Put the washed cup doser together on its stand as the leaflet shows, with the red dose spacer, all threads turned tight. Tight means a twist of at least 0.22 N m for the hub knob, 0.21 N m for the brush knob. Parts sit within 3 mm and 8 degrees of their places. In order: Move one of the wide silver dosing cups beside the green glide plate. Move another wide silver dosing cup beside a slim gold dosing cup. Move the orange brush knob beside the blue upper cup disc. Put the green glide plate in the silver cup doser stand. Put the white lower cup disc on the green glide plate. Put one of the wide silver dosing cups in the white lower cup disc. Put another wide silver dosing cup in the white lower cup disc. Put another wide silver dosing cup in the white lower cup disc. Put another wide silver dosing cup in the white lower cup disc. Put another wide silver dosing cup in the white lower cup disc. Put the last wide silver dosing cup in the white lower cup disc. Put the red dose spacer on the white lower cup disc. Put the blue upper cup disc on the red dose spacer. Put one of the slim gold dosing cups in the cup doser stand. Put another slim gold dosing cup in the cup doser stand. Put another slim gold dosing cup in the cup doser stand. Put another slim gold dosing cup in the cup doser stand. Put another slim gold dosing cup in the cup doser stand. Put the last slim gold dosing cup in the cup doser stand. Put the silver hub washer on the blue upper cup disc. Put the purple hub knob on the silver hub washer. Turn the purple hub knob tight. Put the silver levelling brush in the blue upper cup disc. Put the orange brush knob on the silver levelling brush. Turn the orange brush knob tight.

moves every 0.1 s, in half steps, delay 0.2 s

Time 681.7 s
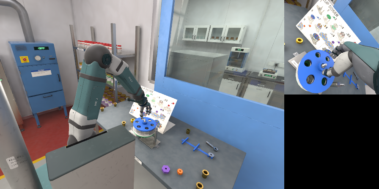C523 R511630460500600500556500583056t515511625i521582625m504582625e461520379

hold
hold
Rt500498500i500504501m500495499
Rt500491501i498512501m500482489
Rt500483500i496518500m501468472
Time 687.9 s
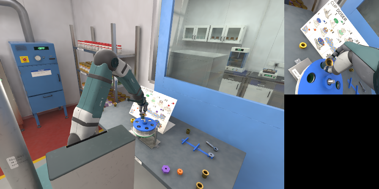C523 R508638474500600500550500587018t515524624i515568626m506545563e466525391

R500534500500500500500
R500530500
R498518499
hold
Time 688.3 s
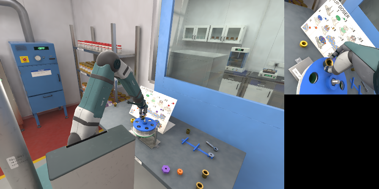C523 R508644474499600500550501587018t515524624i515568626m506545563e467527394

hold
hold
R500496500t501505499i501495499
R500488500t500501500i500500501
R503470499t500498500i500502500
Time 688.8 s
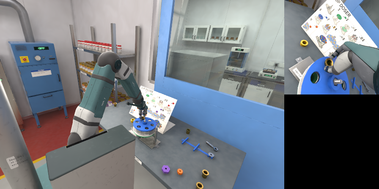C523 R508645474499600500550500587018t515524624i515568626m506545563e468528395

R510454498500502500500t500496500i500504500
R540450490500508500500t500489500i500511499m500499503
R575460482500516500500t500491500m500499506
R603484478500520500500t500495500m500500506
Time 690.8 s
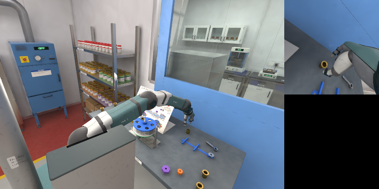C523 R601660476499600499580501560034t515514624i515581625m506544574e513582406

hold
R500502500
hold
hold
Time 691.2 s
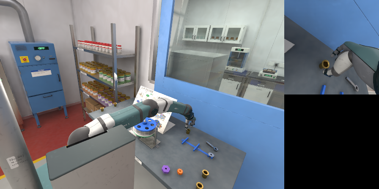C523 R603665476500600500581500559034t515514624i515581625m506544574e514587407

hold
R499510502t500505500i500495500
R500522500500500500500
R500528500i500495500
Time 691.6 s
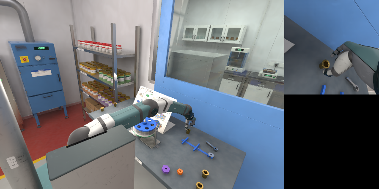C523 R603666477500600500581500559032t515514624i515580625m506544574e514587407

R500522500t500504500i500495500
R500512500t500504500i500495500
Ri500495500
Rt500504500i500495500
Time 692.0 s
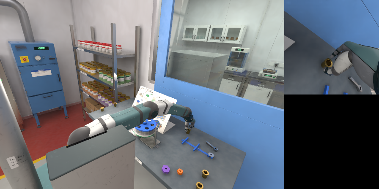C523 R603671477500600500581500559023t515520624i515573625m506544574e515590407

Rt500504500i500495500
Rt500504500i500495500
Rt500502499i500497499
R500496500t500506499i501494499m500500499
R498490499t500510498i501490497m500500497
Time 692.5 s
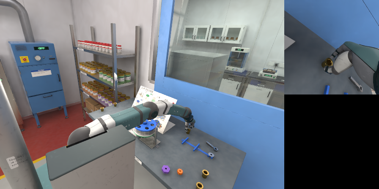C523 R603671477500600500581500559019t515522625i515569626m506544574e515590407

R498470499
R494450499t501511498i501489497m500500497
R472430493500498500500t501510498i501491498m500500497
R443422484500496500500t501512498i501490498m500500497
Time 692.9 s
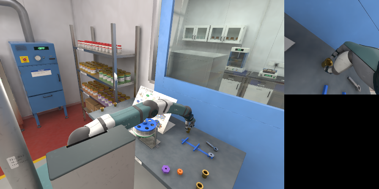C523 R603667476500600500581500559018t515523624i515567625m506544571e514588407

R414430477500494500500m500500497
R394442472500494500500t501511498m500500497
R386452470499492502500m500500497
R384452469499492502500
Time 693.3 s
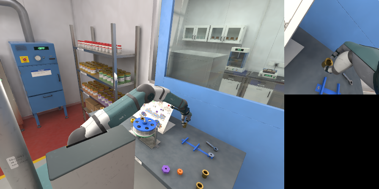C523 R590653473501600500579499561017t515524624i515568625m507544567e508565404

R384452469499492502500m500500497
R383452471498490504500
R383454471496490503500
R383454471499490502500
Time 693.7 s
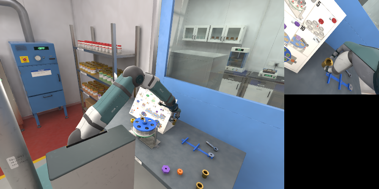C523 R562641466501600501575499567017t515524624i515568625m507544564e489538395

R383452471499488502500
R385456472499488502500
R395478474499488502500
R412506480499490502500
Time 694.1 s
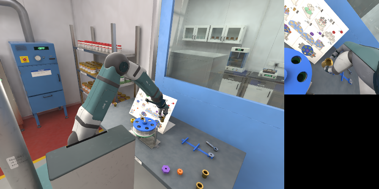C523 R538632459501600501569499573017t515524624i515568625m507544563e473525385

R447530490498494504500
R479538499
R495528502499498502500
hold
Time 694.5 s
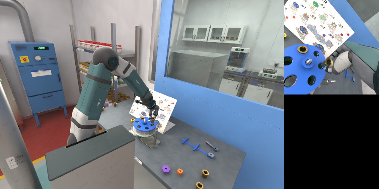C523 R526636456500600500565500576017t515524624i515568625m507544563e469523383

hold
hold
R502502501
R502506501500498500500
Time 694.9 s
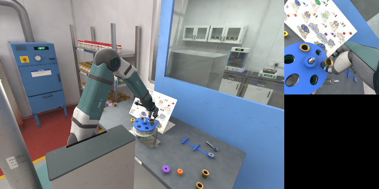C523 R526637456500600500565500576017t515524624i515568625m507544563e469523384

R500516500
R500528500
R500534500500500500500
R500532500
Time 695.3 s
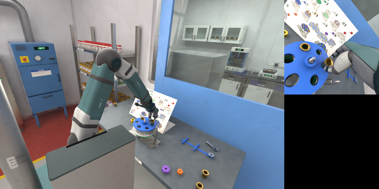C523 R526641456500600500564500576017t515524624i515568625m507544563e471524386

R500520500
R500506500
hold
hold
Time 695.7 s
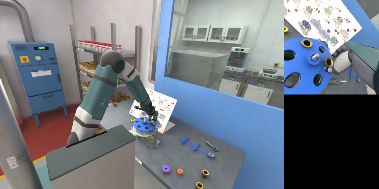C523 R526645456500600500564500576017t515524624i515568625m507544563e473526388

R500496500t500508498i501492498m500501500
R500488500t500503500i500497500
R498468499t500499500i500501500m500499500
R490450502500498500500t500497500i500503500m500499500
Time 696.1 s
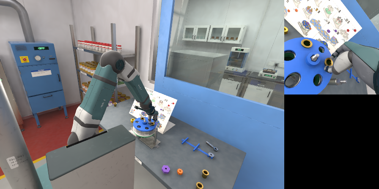C523 R526645456500600500564500576018t515524624i515568625m507545563e473526388

R456454514500490500500t500495500i500505500
R417472529500482500500t500490500i500512500m500500505
R391502539500474500500t500492500i500509500m500499507
R378522542500472500500m500499507
